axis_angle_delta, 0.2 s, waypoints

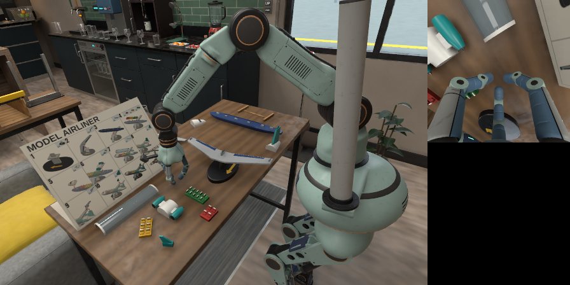R 417 323 36, 0 1 -100, 48 -88 -1, 22, tips 0 -20 146, 16 9 146, -16 9 146. Base. Camera -136 785 631, 52 -66 -54, -81 -59 -5

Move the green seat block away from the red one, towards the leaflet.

position: -5.6 0.3 2.5; rotation: -0.14 -0.74 0.66 0.4; gripper: 5.0; thumb: 0.0 -1.4 0.1; index: 1.3 0.8 0.1; middle: -1.3 0.7 0.1
base: 0.0 0.0 0.0
